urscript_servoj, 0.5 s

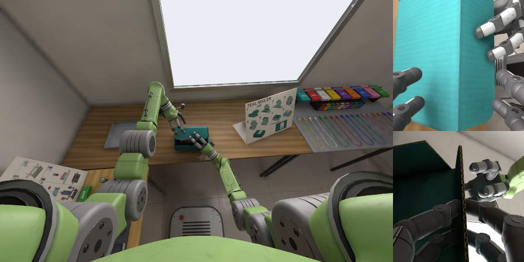R joints -6 -2 8 57 156 -75 -139, 536 11 170, 61 70 37, -51 0 86, 0, tips 19 -2 145, 18 10 146, -18 7 145, -18 -5 145. L joints -1 28 50 15 78 -136 61, 577 78 193, -25 -42 -87, -96 0 28, 80, tips 18 48 147, 18 -48 147, -18 -48 147, -18 48 147. Torso joints 775. Base. Camera 106 -2 831, 57 -1 -82, -2 -100 0
servoj([-0.1063, -0.0373, 0.1358, 1.0032, 2.7240, -1.3136, -2.4219]) # right
rq_move(255) # right
set_thumb([0.019, -0.002, 0.145]) # right
set_index([0.018, 0.010, 0.146]) # right
set_middle([-0.018, 0.007, 0.145]) # right
set_ring([-0.018, -0.005, 0.145]) # right
servoj([-0.0237, 0.4953, 0.8653, 0.2645, 1.3544, -2.3717, 1.0560]) # left
rq_move(93) # left
set_thumb([0.018, 0.048, 0.147]) # left
set_index([0.018, -0.048, 0.147]) # left
set_middle([-0.018, -0.048, 0.147]) # left
set_ring([-0.018, 0.048, 0.147]) # left
set_torso([0.775])
set_base([0.000, 0.000, 0.0000])

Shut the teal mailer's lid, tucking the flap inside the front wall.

servoj([-0.0855, -0.1575, 0.2153, 1.1310, 2.5641, -1.1602, -2.2674]) # right
rq_move(250) # right
set_thumb([0.019, -0.006, 0.145]) # right
set_index([0.018, 0.014, 0.146]) # right
set_middle([-0.018, 0.011, 0.146]) # right
set_ring([-0.018, -0.009, 0.145]) # right
servoj([-0.0315, 0.5688, 0.7467, 0.2574, 1.3190, -2.3183, 1.0218]) # left
rq_move(92) # left
set_middle([-0.018, -0.047, 0.147]) # left
set_base([0.000, 0.000, 0.0001])
